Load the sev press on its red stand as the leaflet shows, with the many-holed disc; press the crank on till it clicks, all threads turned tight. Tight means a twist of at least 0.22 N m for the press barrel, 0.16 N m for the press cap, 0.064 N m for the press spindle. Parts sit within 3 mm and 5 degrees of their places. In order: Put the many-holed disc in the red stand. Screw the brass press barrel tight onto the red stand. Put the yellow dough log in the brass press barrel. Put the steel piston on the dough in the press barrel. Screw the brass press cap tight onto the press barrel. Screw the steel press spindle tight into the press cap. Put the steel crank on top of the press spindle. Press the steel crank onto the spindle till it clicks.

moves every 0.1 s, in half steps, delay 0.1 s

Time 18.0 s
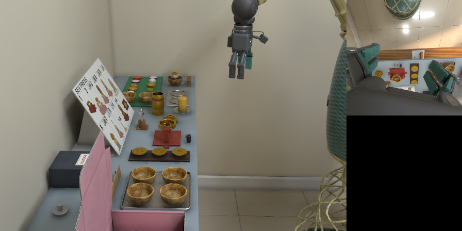C524 R560608589500600500463500407112e636498666

hold
B502500504
B505500513
B511500526
R497502497 B516501540
B521501551
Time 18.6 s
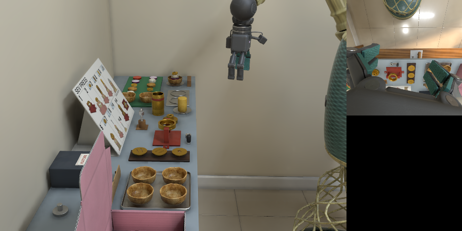C524 R557607583500600500468500405112e631498664

B525501559
B528502567
R500500497 B530502574
B531502575
B531502576
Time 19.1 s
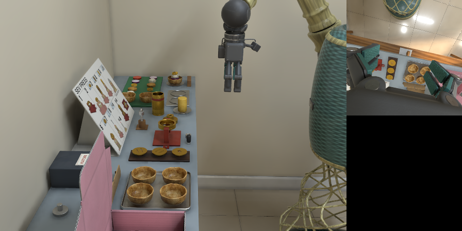C524 R547608553500600500492500400112e601498651

B530502574
B529502569
B526502561
B522501551
R503498503 B517501540
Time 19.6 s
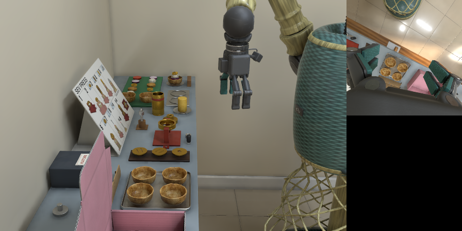C524 R545608520500600500518500402112e571498628

R501498504 B512501529
B507501517
R500498503
R500498503
hold
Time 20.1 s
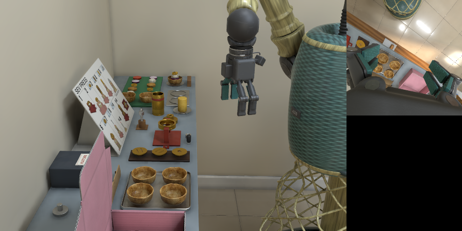C524 R546608511500600500525500403112e562498619

hold
hold
hold
hold
R500496500 B500500500
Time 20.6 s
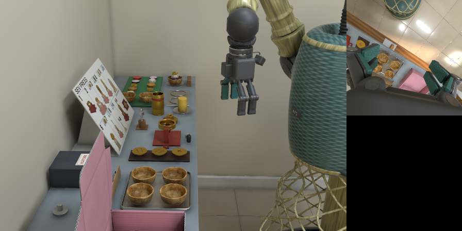C524 R546607512500600500525500403112e562498619

R500486500e500486500
R500472500e499470499
R501458499e500458500
R501450499e503456503
R500450500e503456503
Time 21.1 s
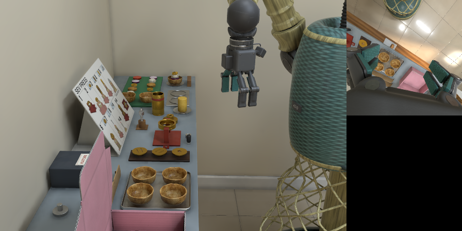C524 R546600511500600500525500403112e562493619

R500452500e501456501
R500456500e500456500
R501458499e500458500
R500462500e500460500
R500460500e500460500
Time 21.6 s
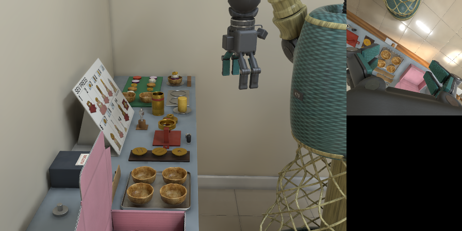C524 R546588511500600500525500403112e563481619

R500460500e500460500
R501460499e500458500
R501466499e497460497
R500480500e496468496
hold
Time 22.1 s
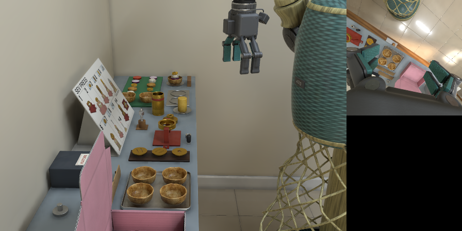C524 R546578511500600500525500403112e563470619

hold
R500498500
hold
hold
R494508505500500500462
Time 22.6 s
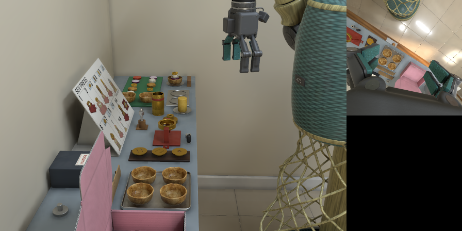C524 R546578511500600500525500403112e562468619

R485520516500502500500
R469538532
R458552542500504500500
R447568555500506500500e467518523
R440576562499508501500e461522526
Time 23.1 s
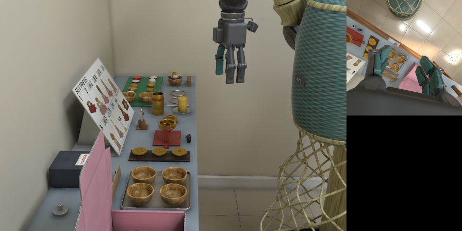C524 R538587519500600500523500403074e559470621

R437580564500508500500e461522523
R438580563500508500500e464524517
R437580562501508501500e463524516
R438582563501508501500e463526513
R438582563501508501500e463528510
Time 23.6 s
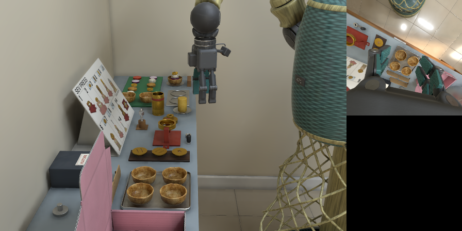C524 R522609536501600500515500401074e548476627

R438582563500508503500e462530509
R440582562500508503500e460532507
R441582560501510501500
R441586560500510500500
R440588559500508500500
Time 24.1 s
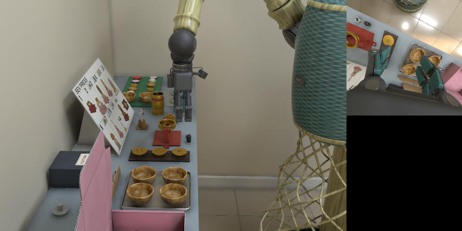C524 R506632553501600500507500400074e537485630

R441588557501508501500e455548501
R444588555500508503500e456550500
R452588551500508503500e458552496
R456586544501508501500
R466576531501506501500
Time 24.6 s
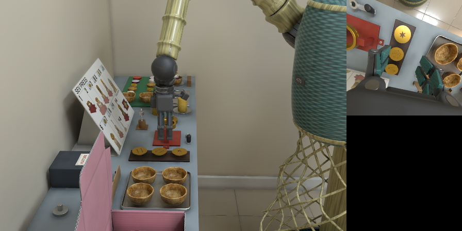C524 R491656568501600500500500400074e524499632

R478564520501504501500
R490542510
R497524503499502501500
R500510500499502501500
R500504500
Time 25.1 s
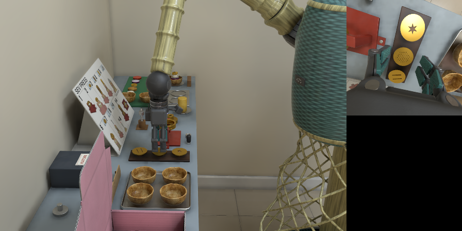C524 R487669573500600500496500400074e518509628

hold
hold
hold
R499506501
R497514503
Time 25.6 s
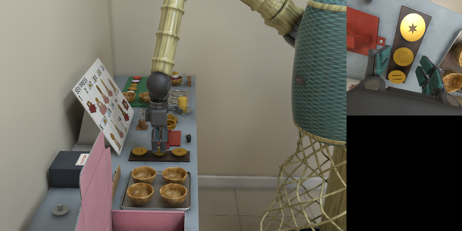C524 R487669573500600500496500400074e518509627

R497520503e490516495
R497522500e490516493
R500518500e493514493
R501510499e496508496
R501504499
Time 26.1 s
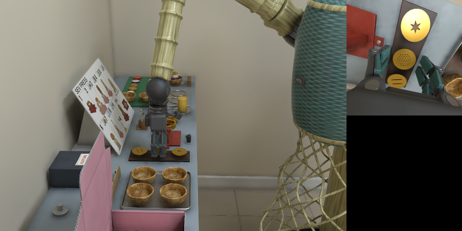C524 R486674573500600500496500400074e515512626

R500500500
hold
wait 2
R500500500500500500476
hold
hold
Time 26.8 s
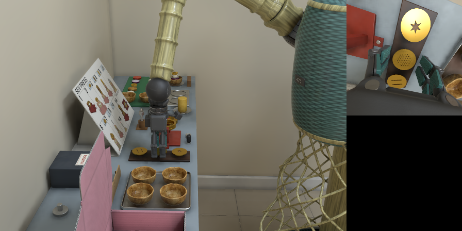C524 R486675573500600500496500400071e515513626

hold
R501494499
R501482499
R501464504
R502442511
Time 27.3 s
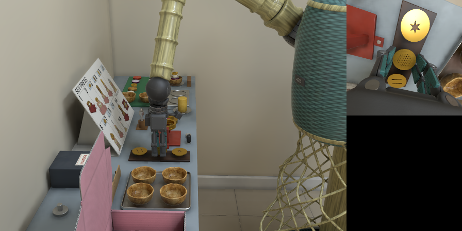C524 R487673573500600500496500400053e516511626

R505428531e528454559
R511428558501500499500e533450579
R513440581e535456587
R515458595e534464589
R515476598e530474584
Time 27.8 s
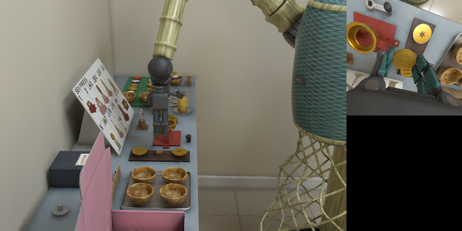C524 R488656585500600500496500400053e524499642

R515490595e524484573
R513506581e515494554
R511522561e502504528
R507528540e494508505
R502524517e490510493
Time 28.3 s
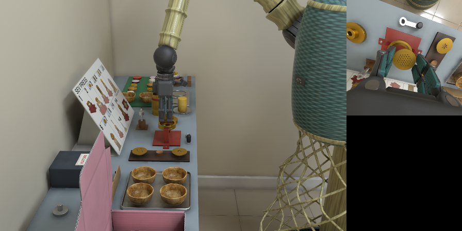C524 R492655607500600499496500400053e530496660

R501516504e492508491
Re497504494
hold
hold
hold
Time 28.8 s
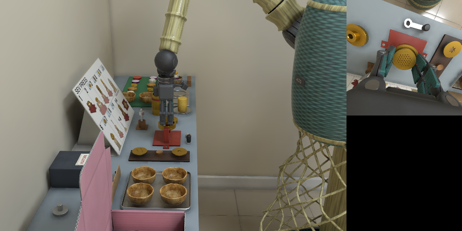C524 R493659610500600500496500400053e528498659

hold
R500502497
R500506497
R500508497
R500508500
R500504500
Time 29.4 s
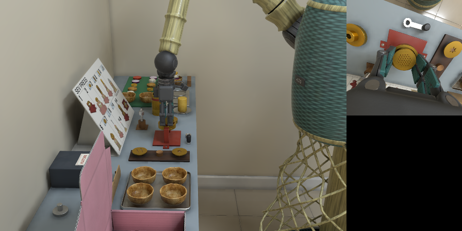C524 R493661610500600500496500400053e528498658

hold
hold
R500500500500500500524
hold
hold
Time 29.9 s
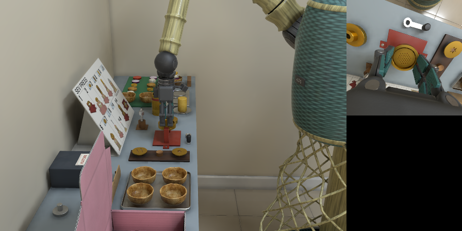C524 R493661610500600500496500400069e527498658

hold
R501492499
R500482500
R497468517500494500500
R493454545500482500500e530488579
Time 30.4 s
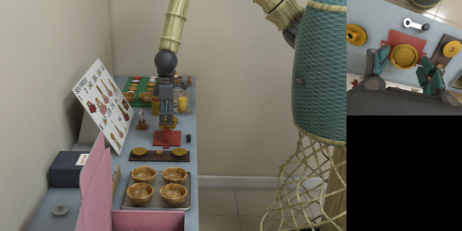C524 R493658610500600500497500400078e528497659

R488452575500462500500e540500622
R484462600500440500500e544520653
R482474607500422500500e547540659
R482480601501414499500e546548646
R483486596503410500500e548554630
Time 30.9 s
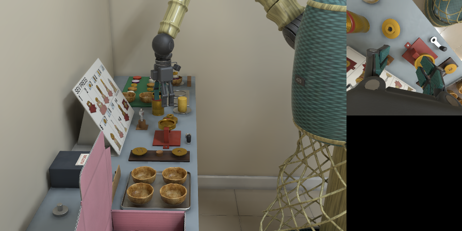C524 R489648633500600499546499411078e540500691

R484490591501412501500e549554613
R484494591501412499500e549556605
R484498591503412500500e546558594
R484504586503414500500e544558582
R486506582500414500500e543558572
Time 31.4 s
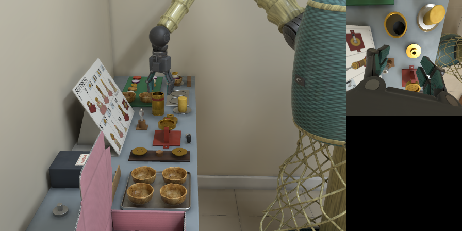C524 R485646658500600500597500474078e554516723

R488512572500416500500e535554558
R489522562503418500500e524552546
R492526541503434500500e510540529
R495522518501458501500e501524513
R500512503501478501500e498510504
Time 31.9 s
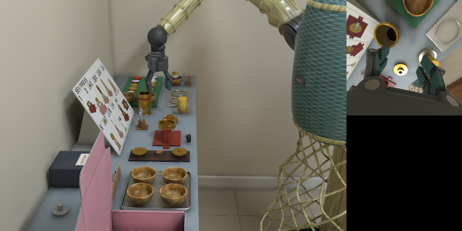C524 R482651674500600499591500542078e562531738

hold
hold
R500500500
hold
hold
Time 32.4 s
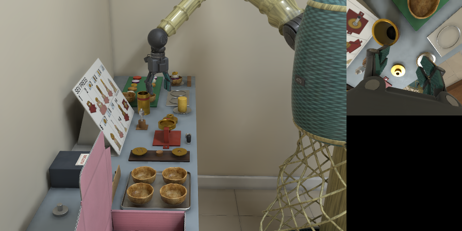C524 R482652674500600500588500547078e562532739

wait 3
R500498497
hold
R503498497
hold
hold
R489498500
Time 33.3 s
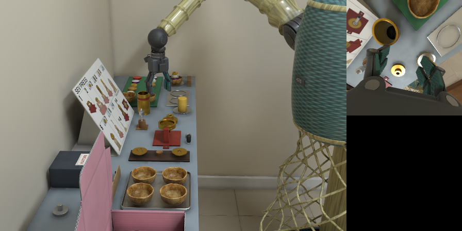C524 R482652674500600500588500547078e562532739

R474498502
R456500506
R440502507
R435506509e460510475
R436514508e460516477
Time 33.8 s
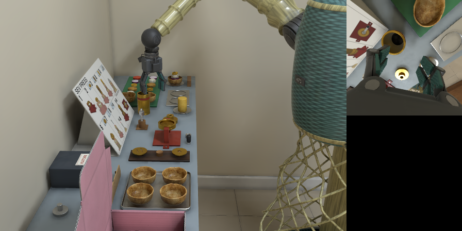C524 R473652675500600500588500547078e557531735

R460532507
R486544502
R499544499
R501532499
R501522499
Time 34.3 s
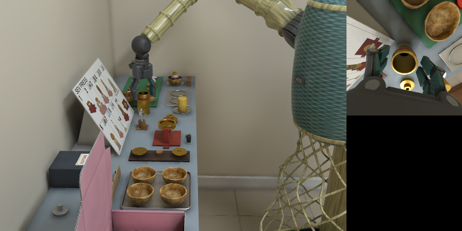C524 R464661677500600500588500547078e548535730

R501512499
R501506499
hold
hold
hold
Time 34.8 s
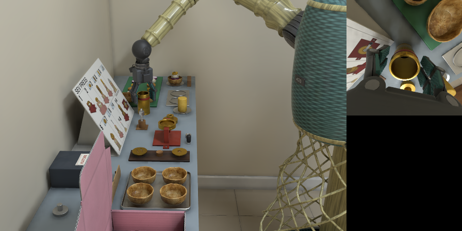C524 R464665677500600500588500547078e546536729

R500498500500500500470
hold
hold
hold
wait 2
R501492499500500500490
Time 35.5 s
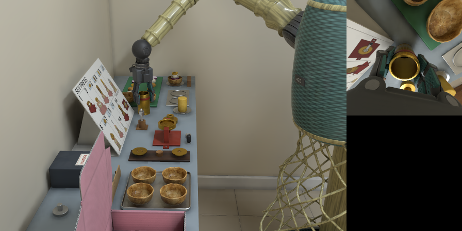C524 R464665677500600500588500547055e546536729

R501480499
R505458487500496500500e515488508
R514434468500488500500e520478506
R524422444500474500500e517468498
R535424421500458500500e510462488
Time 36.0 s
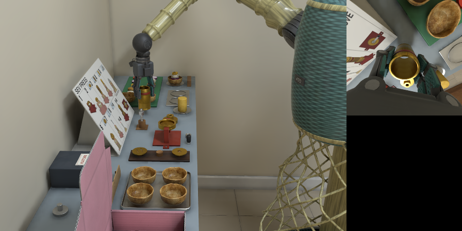C524 R466655673500600500585500552055e549534731

R543434402501440499500e501470483
R547444395501422499500
R547454393499406499500
R548462390499396499500e478486471
R549468386499388499500e471490467
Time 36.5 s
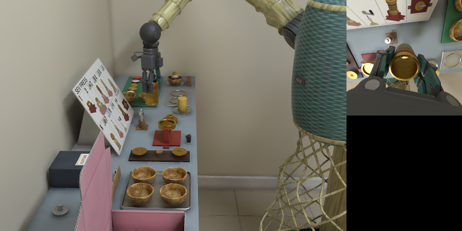C524 R477640647500600500533500595055e549525725

R551476384499386499500e465490459
R550486387499390499500e458490452
R547498393499400499500e455494446
R540514408497412500500
R531530433497430500500
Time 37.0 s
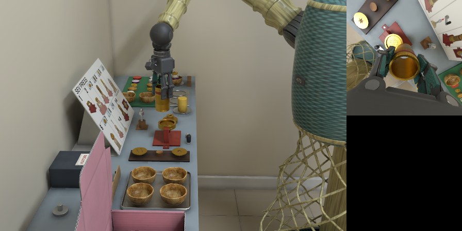C524 R490637617500600501439499579055e539522713

R520534460499448499500
R509530480499466499500
R503520492499482499500
hold
hold
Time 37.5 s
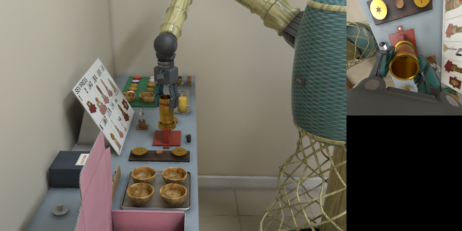C524 R493644610501600500415501553055e531524706

hold
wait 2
R500500500
R500502500500498503500
R501506499e496508501
R501510499500500500500
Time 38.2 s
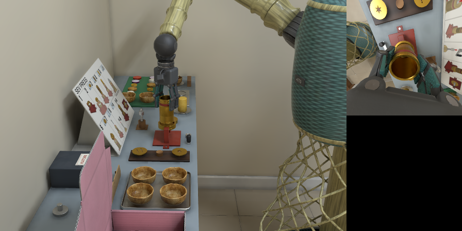C524 R493645610500600500415500553055e531525705

R501512499
R499510499
R500506500
R499504499
hold
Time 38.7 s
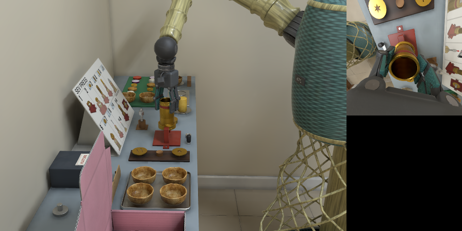C524 R493647610500600500415500553055e530526705

hold
R500504500500544500500
R500504500500588500500e501484483
R500504500500606500500
R500502500500608500500e501478477
R500502500500608500500
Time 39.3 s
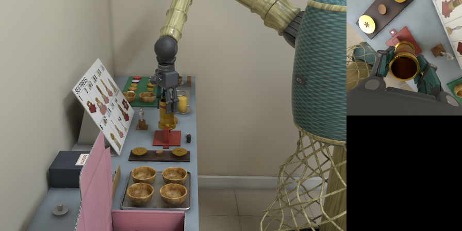C524 R493647610500600500452500588055e530523703

R500502500500608500500e501474475
R500500500500608500500
R499500499500606500500e502470470
R499500499500608500500e502470468
R499500499500606500500
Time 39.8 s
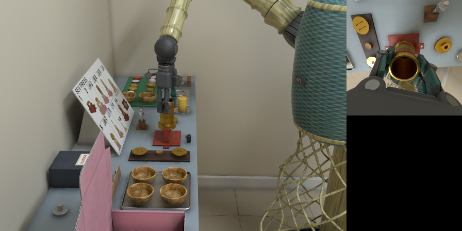C524 R493647610500600499548500588055e531515696

R499500499500608500500e504462461
R499500499501608501500
R499500499500610500500e506458448
R499498499500610500500e509458445
R499498499500612500500e509456437
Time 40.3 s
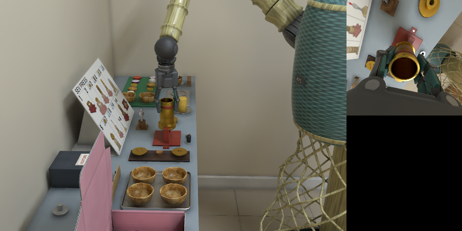C524 R493647610500600499600500506055e532504685

R499498499500612500500
R499498499501614499500e511454421
R499498499501616499500
R499498499500618500500e516458411
R499498499501618501500
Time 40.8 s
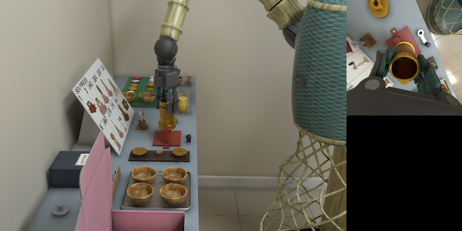C524 R493648610500600500554499416055e535492666

R497496500501616501500e517466407
R497496500501616501500
R497496500501616501500
R497496500501618501500
R497496500501616501500e518484414
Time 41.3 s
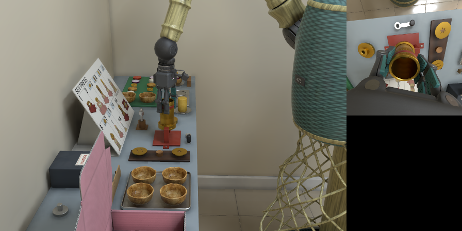C524 R493648610500600499449499414055e539484643

R497496500503616500500
R497496500501618499500
R497496500501618499500e517496424
R497496500501616499500
R497496500500616500500
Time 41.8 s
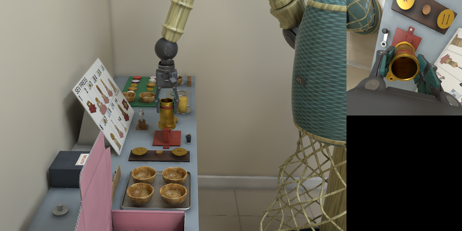C524 R493648610500600499400500506055e542481623

R499496499500618500500e517504424
R499496499501618499500
R499496499501616499500e518510420
R499494499501616501500
R499494499501614501500
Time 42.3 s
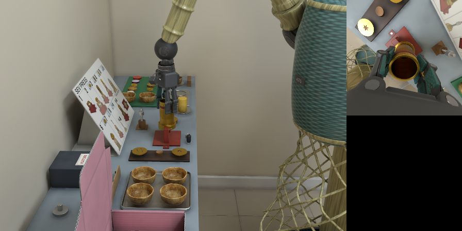C524 R493648610501600499459501591055e546483603

R499494499501578501500
hold
hold
R499496499501500501511
hold
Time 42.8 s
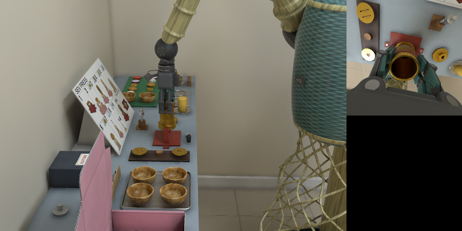C524 R493648610500600499515501599055e549485592

hold
hold
R501502501501496499500
R501502501501460499500e492492532
R501500499500414500500
